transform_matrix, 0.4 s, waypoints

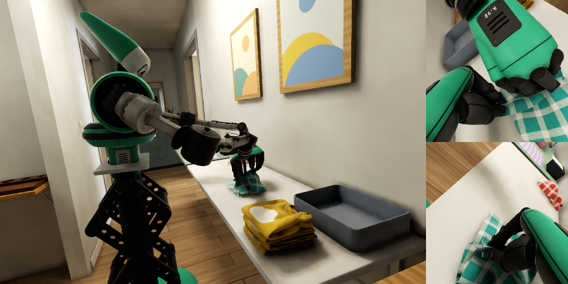R 456 -67 74, 0 -1 -100, -3 100 -1, 0, tips 15 36 124, 21 51 126, 9 51 127, -13 47 122, -27 49 109. L 548 -48 92, 0 0 -100, -6 100 0, 0, tips 16 -42 125, 22 -53 126, 4 -48 125, -12 -47 122, -27 -49 110. Base. Camera 102 -948 408, 27 95 -16, 95 -29 -9
right matrix: -0.999 -0.035 0.002 0.456 -0.035 0.999 -0.011 -0.067 -0.002 -0.011 -1.000 0.074; gripper: 0.000; thumb: 0.015 0.036 0.124; index: 0.021 0.051 0.126; middle: 0.009 0.051 0.127; ring: -0.013 0.047 0.122; little: -0.027 0.049 0.109
left matrix: -0.998 -0.058 0.004 0.548 -0.058 0.998 0.001 -0.048 -0.004 0.001 -1.000 0.092; gripper: 0.000; thumb: 0.016 -0.042 0.125; index: 0.022 -0.053 0.126; middle: 0.004 -0.048 0.125; ring: -0.012 -0.047 0.122; little: -0.027 -0.049 0.110
base: 0.000 0.000 0.000

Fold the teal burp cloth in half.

right matrix: -0.999 -0.035 0.003 0.455 -0.035 0.999 -0.011 -0.042 -0.003 -0.011 -1.000 0.061; thumb: 0.020 0.076 0.103; index: 0.019 0.028 0.115; middle: 0.005 0.038 0.119; ring: -0.013 0.048 0.122
left matrix: -0.998 -0.058 0.003 0.547 -0.058 0.998 0.001 -0.019 -0.003 0.001 -1.000 0.076; thumb: 0.021 -0.081 0.103; index: 0.019 -0.028 0.114; middle: 0.005 -0.037 0.119; ring: -0.012 -0.048 0.122
